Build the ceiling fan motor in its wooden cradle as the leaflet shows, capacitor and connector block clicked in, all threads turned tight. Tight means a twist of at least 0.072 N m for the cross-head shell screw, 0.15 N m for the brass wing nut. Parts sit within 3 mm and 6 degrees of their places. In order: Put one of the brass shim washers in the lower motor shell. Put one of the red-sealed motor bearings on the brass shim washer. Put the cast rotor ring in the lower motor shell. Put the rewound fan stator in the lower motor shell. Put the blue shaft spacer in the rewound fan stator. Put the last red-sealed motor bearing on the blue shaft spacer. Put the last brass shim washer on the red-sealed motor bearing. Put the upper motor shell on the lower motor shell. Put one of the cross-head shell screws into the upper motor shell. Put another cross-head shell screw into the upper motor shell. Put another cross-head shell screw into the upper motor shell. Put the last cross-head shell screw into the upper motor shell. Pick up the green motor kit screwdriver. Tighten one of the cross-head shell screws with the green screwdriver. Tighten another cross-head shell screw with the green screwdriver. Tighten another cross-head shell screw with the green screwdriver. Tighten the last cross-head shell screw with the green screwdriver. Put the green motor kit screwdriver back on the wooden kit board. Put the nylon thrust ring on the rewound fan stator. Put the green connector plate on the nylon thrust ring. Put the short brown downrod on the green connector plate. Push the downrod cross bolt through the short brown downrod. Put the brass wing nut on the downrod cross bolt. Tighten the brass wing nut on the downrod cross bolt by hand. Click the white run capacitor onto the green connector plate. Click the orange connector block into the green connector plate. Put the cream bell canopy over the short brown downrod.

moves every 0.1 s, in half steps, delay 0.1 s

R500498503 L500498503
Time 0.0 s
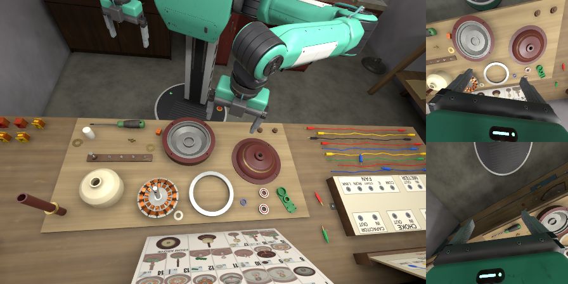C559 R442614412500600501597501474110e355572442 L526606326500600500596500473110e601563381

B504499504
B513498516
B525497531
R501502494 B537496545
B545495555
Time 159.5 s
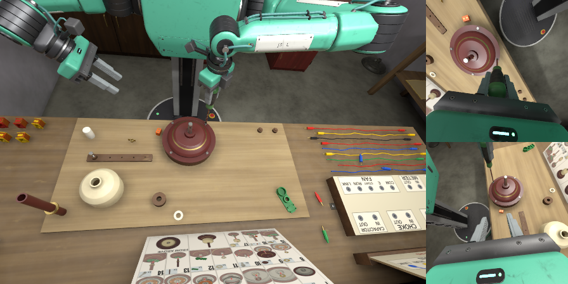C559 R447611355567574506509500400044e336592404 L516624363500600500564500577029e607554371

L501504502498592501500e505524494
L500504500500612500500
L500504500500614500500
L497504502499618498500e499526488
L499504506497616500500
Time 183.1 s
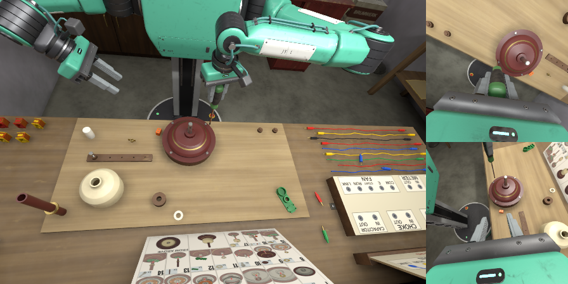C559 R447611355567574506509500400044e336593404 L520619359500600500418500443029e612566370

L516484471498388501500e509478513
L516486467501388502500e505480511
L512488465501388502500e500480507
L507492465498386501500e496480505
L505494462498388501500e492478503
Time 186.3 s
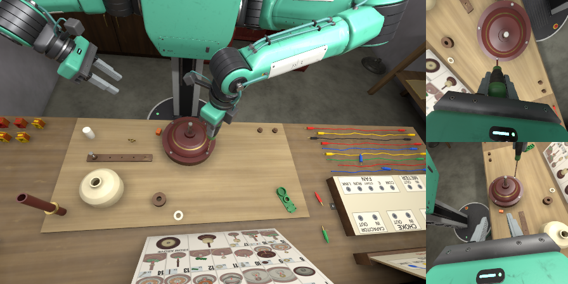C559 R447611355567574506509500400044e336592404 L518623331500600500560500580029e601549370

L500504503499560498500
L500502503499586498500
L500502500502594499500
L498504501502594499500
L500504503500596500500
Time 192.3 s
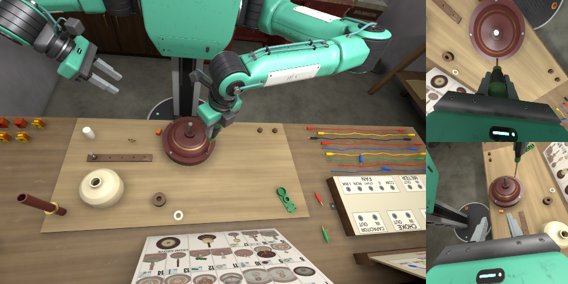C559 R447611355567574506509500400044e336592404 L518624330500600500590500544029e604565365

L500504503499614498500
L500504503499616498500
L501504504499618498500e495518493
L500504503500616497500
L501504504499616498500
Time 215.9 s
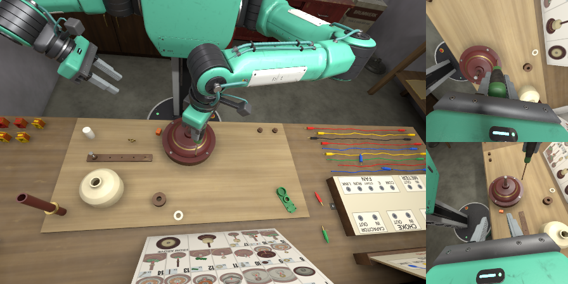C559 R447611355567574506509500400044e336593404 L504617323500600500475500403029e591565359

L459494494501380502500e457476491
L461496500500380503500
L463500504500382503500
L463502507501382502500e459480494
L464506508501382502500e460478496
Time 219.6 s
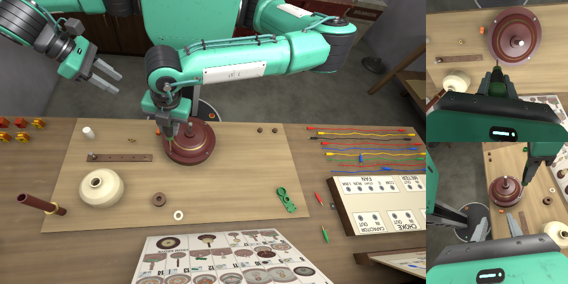C559 R447611355567574506509500400044e336593404 L485624328500600500594500467029e574561355

L502500503500596500500
L504500502500596500500
L501500504499596498500
L502500503499596498500
L502502503499594498500
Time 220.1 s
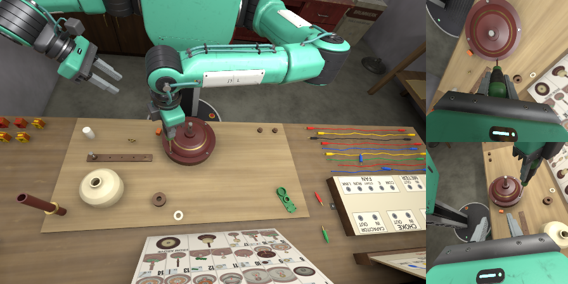C559 R447611355567574506509500400044e336593404 L485624328500600500533500406029e575568353

L502502503499596498500
L502500503499596498500
L502500503499596498500
L503500505499594498500
L502502503499596498500
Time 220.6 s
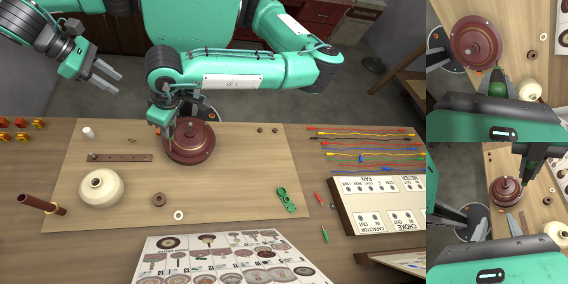C559 R447611355567574506509500400044e336593404 L485624329500600500448500415029e575574352

L505502504499596498500
L505500504499594498500
L505500504499594498500
L504502502499596498500
L504502502499594498500
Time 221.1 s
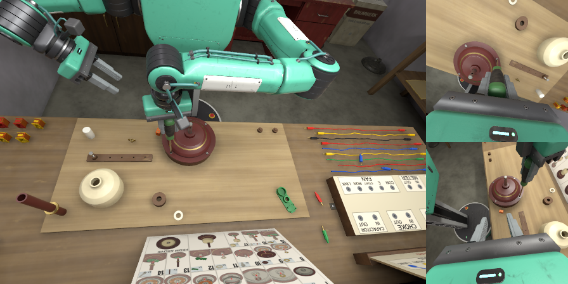C559 R447611355567574506509500400044e336593404 L485624329500600500401500487029e575578352

L504502502499596498500
L504502502499596498500
L507500500500586500500
L506500501500554500500
hold
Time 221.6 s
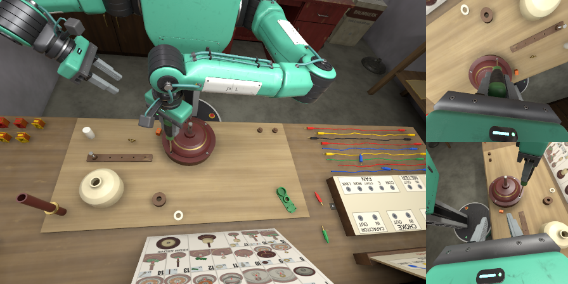C559 R447611355567574506509500400044e336593404 L486624329499600500419499559029e576581351

hold
hold
L501494504499494498500
L501488504499482498500e493484500
L502488503500444500500e496482501
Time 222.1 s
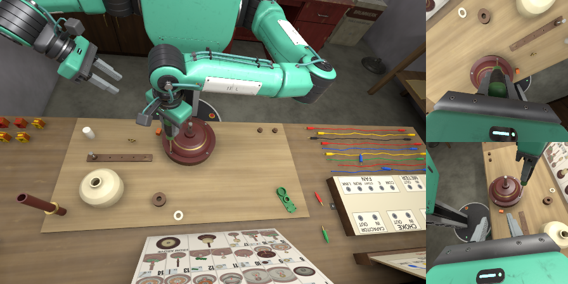C559 R447611355567574506509500400044e336593404 L486624329500600499416500555029e576580351

L501494502501408502500e494492499
L500498503501390502500
L500498503501388502500e496490501
L497498502500388500500
L498496501500386500500
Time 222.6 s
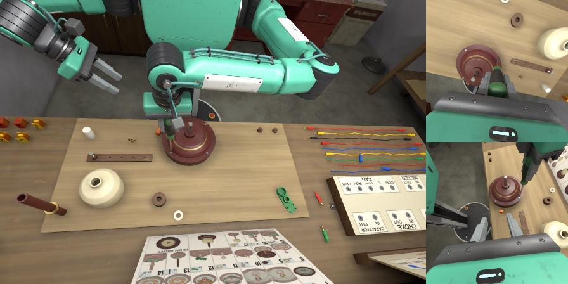C559 R447611355567574506509500400044e336593404 L485623329500600500407500463029e575577352

L500496500501386502500e498488501
L502498499501386502500
L500498500500386500500
L500498500500388500500
L501498502498386501500e498488501
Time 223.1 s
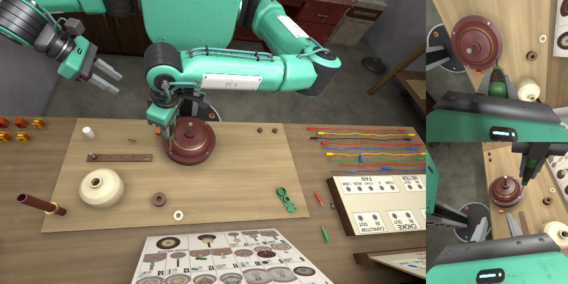C559 R447611355567574506509500400044e336593404 L485623328500600500487500401029e575574352

L504498502500386503500
L502496499501386502500e500484503
L503498500501386502500
L501498502500386500500
L503496500500386500500e500486503
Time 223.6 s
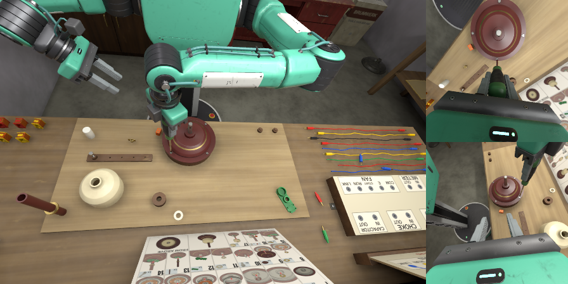C559 R447611355567574506509500400044e336593404 L485623328500600500580500440029e575571353

L504496499501386502500
L507498503500388503500e503482505
L507498503500386503500
L506498501501386502500
L504500502501384502500e495482503
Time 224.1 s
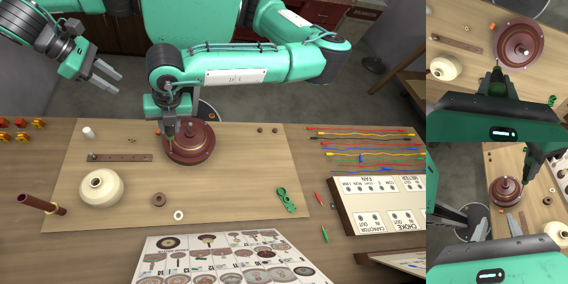C559 R447611355567574506509500400044e336593404 L486623328500600500595500530029e576567354

L500500503500394500500
L501504504500440500500
L501510502500492500500
L503508500500548500500
L504504502498590501500e498520494
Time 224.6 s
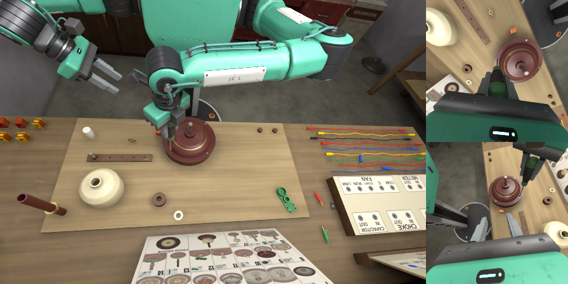C559 R447611355567574506509500400044e336593404 L486624328500600500573500568029e575565354

L501504504497610500500
L498504501499614498500
L498504501500616497500e494520495
L501504502500616500500
L501504502500616500500
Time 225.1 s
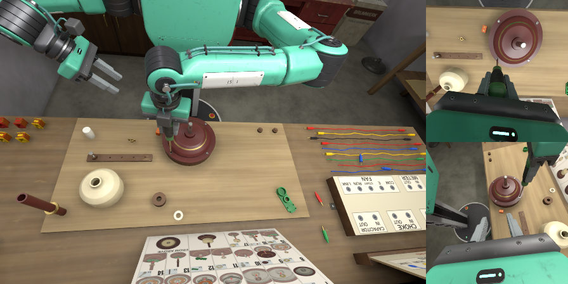C559 R447611355567574506509500400044e336593404 L485624328500600500596500472029e575569353

L501504504499616498500e497518495
L501504504499616498500
L501504504499616498500
L502504506499616498500e498518497
L502504506499614498500
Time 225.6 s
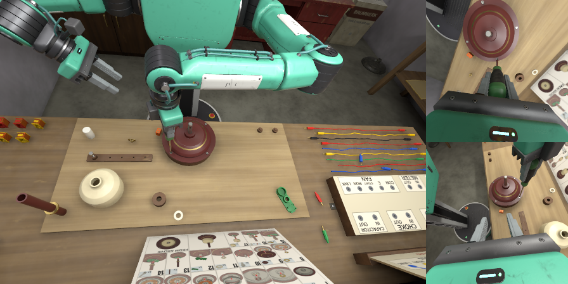C559 R447611355567574506509500400044e336592404 L485624329500600500521500402029e575573352

L505504504500616500500e502512499
L507504503500616500500
L503504505499616498500
L504504502499616498500
L504504502499614498500e499510498
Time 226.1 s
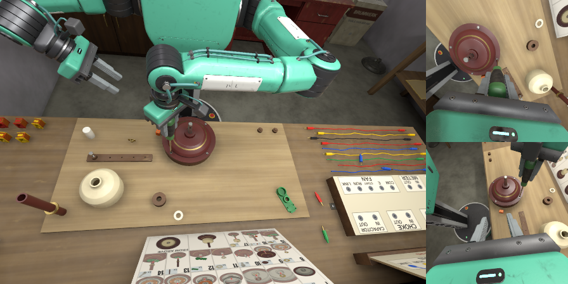C559 R447611355567574506509500400044e336593404 L485624329500600500425500433029e575577352

L504504502499616498500
L504504502499618498500
L504504502499618498500e499512498
L507504500500614500500
L504504499500608500500
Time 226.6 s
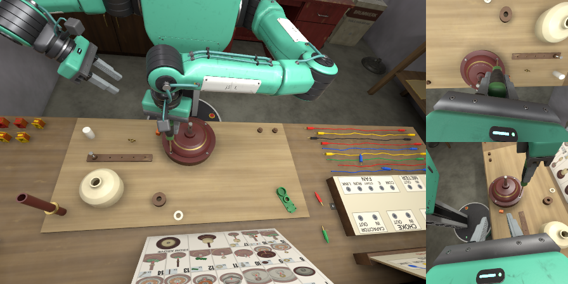C559 R447611355567574506509500400044e336593404 L486624329500600500405500532029e576579352

L501504502499570498500
L503504505497528500500
hold
L504504502
L502502499502500499500
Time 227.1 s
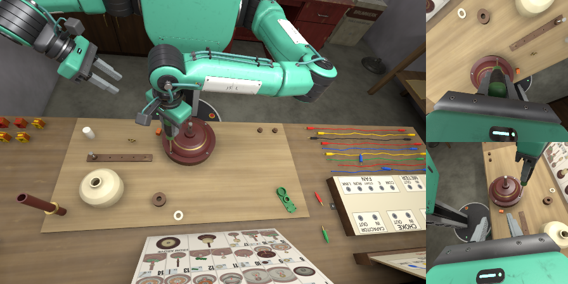C559 R447611355567574506509500400044e336593404 L486624329500600499420500560029e576580351

L502496499502494499500
L501490502500482500500
L503488505498446501500e498484501
L502492506498408501500e498484501
L498496504500392500500e496488501
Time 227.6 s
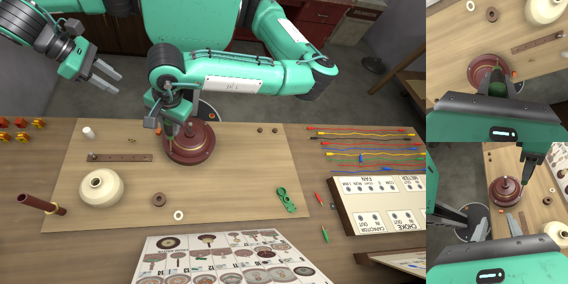C559 R447611355567574506509500400044e336593404 L486623329500600500403500524029e576578352

L500498503501388502500
L500498500501386502500
L498498501500386500500e496488501
L500498503500386500500
L498496501500386500500
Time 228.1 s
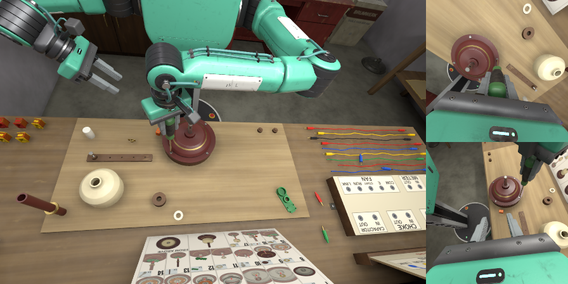C559 R447611355567574506509500400044e336593404 L485623329500600500431500428029e575575352

L502498499501386502500e498490501
L502498499501386502500
L504496502500386503500
L500498500500386500500e497486502
L500498500500386500500
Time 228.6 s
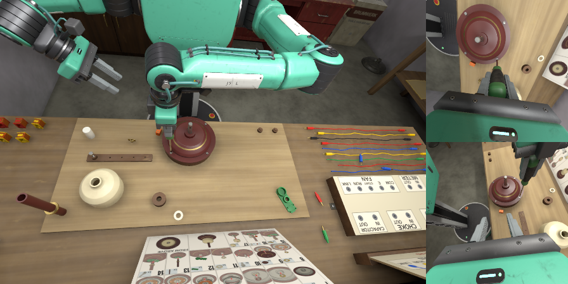C559 R447611355567574506509500400044e336593404 L485623328500600500529500404029e575572352

L503498500501386502500e497484502
L506496501500386503500
L506498498501386502500
L503498500501386502500e497484502
L501496502500388500500
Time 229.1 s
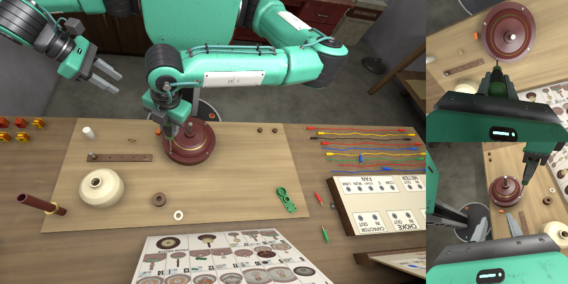C559 R447611355567574506509500400044e336593404 L485623328500600500598500479029e575568353

L502496503500388500500
L506498505500386503500e501484504
L507500503500386503500e502480506
L506502501501394502500
L501506504500436500500
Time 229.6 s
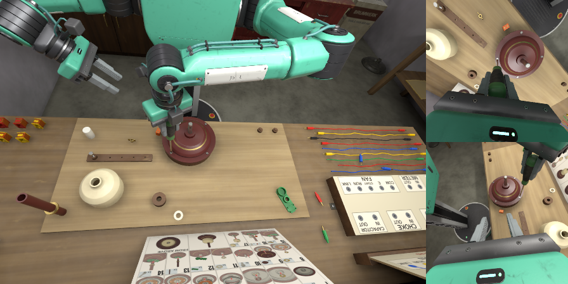C559 R447611355567574506509500400044e336593404 L486624328500600500568500573029e575563355

L501510502500490500500
L500506500500548500500e498512497
L502504499500592500500
L501504504497612500500
L501504504497614500500e498522494
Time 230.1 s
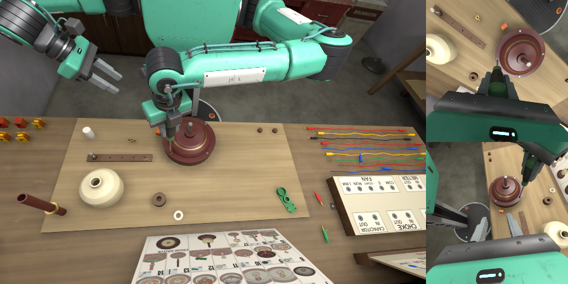C559 R447611355567574506509500400044e336593404 L485625328500600500594500535029e575566354

L500504503499616498500
L498504501500616497500e497518495
L501504504499618498500
L502504503500616500500
L504504502500614500500e499520496
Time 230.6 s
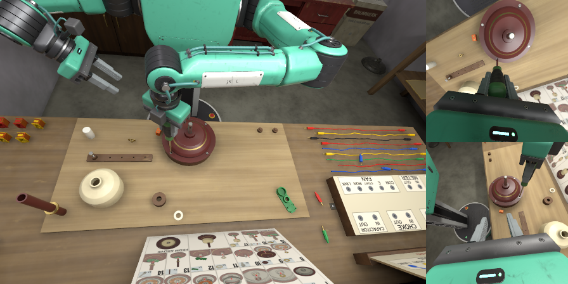C559 R447611355567574506509500400044e336593404 L485625328500600499575500434029e575570353

L500504503500614497500
L501504504499616498500
L501504504499616498500e498518497
L505504504500616500500
L505504504500616500500
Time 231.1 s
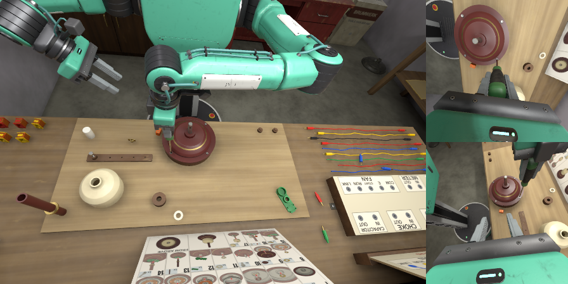C559 R447611355567574506509500400044e336593404 L485625329500600500479500402029e575574352

L503504505499616498500e500516497
L505504504499618498500
L505504504499616498500e499512498
L505504504499616498500
L504504502499614498500
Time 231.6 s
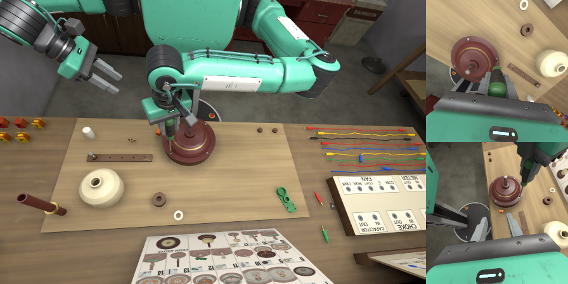C559 R447611355567574506509500400044e336593404 L485625329500600500404500471029e575577352

L504504502499614498500e499510498
L507504500500616500500
L506504498500610500500
L503504500499570498500
L501504502499526498500
